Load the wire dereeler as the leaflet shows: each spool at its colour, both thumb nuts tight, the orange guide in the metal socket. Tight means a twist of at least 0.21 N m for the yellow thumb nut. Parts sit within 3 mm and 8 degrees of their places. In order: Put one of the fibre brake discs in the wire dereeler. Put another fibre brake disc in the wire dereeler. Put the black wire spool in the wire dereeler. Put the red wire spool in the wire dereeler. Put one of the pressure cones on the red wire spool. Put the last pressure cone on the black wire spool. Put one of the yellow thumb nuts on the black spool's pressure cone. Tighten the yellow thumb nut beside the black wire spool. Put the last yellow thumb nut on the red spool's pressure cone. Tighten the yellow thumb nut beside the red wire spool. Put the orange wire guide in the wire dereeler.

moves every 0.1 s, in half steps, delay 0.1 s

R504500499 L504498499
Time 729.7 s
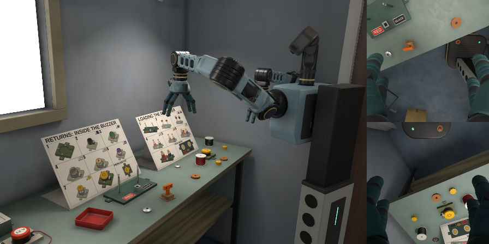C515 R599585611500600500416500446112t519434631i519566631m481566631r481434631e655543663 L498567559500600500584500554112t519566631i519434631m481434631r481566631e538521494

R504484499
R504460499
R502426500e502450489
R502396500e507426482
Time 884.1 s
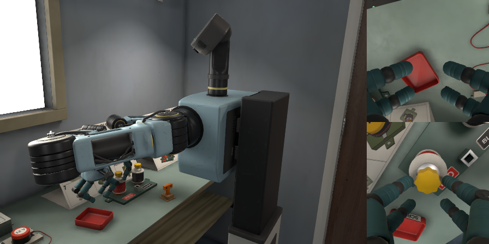C515 R437631531500600500594500534036t519474631i519526631m481526631r481474631e504579569 L433624466500600500429500430032t519524609i519476609m481476610r481524609e437558391

R523498516500336500500
R520498521500336498500e512486522
R515498524500336498500
R511498524500336498500
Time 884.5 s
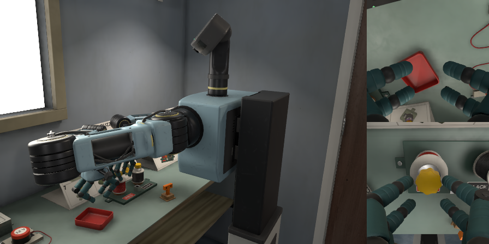C515 R440631533500600500534500594036t519474631i519526631m481526631r481474631e506576573 L433624466500600500429500430032t519524609i519476609m481476610r481524609e437558391

R505500527500336500500
R499498527500336500500
R493498526498336500500
R486498523500336500500
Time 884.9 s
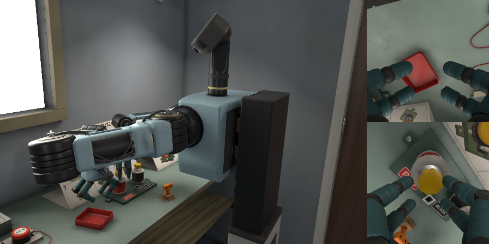C515 R440631537500600500449500586036t519474631i519526631m481526631r481474631e507572575 L433624466500600500429500430032t519524609i519476609m481476610r481524609e437558391

R483498518500336500500
R480500512500336500500
R479498508500342500500t500506500i500494500m500494500r500506500
R483500505500376500500t500503500i500497500m500498500r500502500
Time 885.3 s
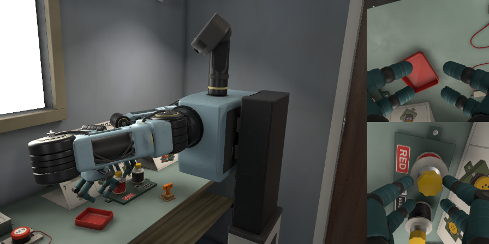C515 R437631540500600500401500516035t519475631i519525631m481525631r481475631e505569574 L433624466500600500429500430032t519524609i519476609m481476610r481524609e437558391

R490498502500420500500t500507498i500489497m500490497r500510497
R496498501500458500500t500505500i500499500m500495500r500504500
hold
Rt500498500m500498501r500502501
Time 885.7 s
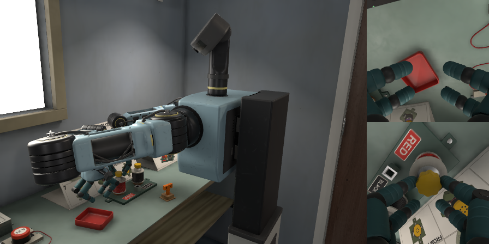C515 R435631540500600500402500481027t519480631i519523631m481518630r481481630e504568573 L433624466500600500429500430032t519524609i519476609m481476610r481524609e437558391

Rt500498500m500497501r500503501
Rt500503499i500495498m500497499r500502499
Rt500511497i500485495m500489495r500511496
Rt500516494i500477491m500481491r500518491
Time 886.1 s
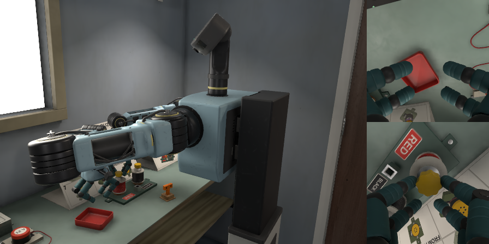C515 R435631540500600500402500480025t519481631i519522631m481514630r481485630e504568573 L433624466500600500429500430032t519524609i519476609m481476610r481524609e437558391

R506498501500518500500t500517494i500475490m500480491r500520491
R514498499500564500500i500475490
R522498498500610500500m500490495r500510495
R526498495500644502500e514520511
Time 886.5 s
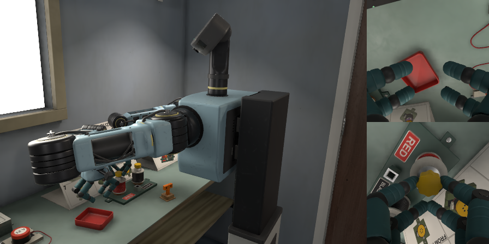C515 R436631540500600500400501496023t519483630i519522631m481505626r481494626e504569573 L433624466500600500429500430032t519524609i519476609m481476610r481524609e437558391

R526498489500658502500
R524498485500662500500
R521500482500664500500
R516500479498664500500
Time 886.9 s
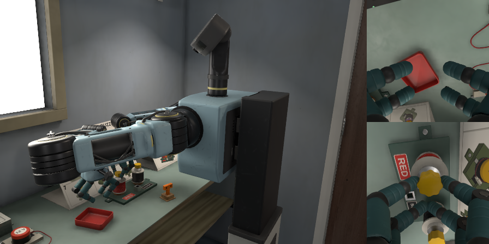C515 R439631538500600500437500578023t519483630i519522631m481505626r481494626e506572575 L433624466500600500429500430032t519524609i519476609m481476610r481524609e437558391

R512498475500664500500
R507498474500664500500
R501498475500664500500
R497498476500664500500e491526475
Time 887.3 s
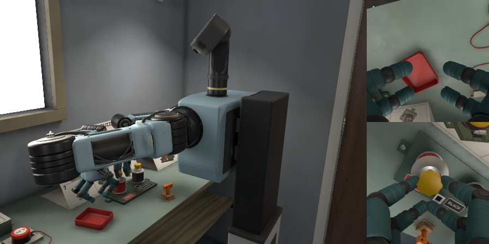C515 R440631534500600500520500598023t519483630i519522631m481505626r481494626e506575573 L433624466500600500429500430032t519524609i519476609m481476610r481524609e437558391

R491498477500666500500
R488500480500666500500
R485500485500666500500
R482498489500664500500
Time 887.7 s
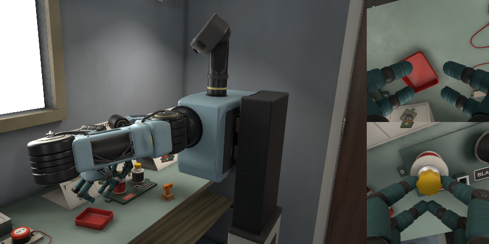C515 R437631531500600500588500547023t519482631i519521631m481505626r481494626e504578569 L433624467500600500429500430032t519524609i519476609m481476610r481524609e437558391

R481500496500664500500
R480498500500664500500
R481500506500666500500
R483500509500666500500e493520473
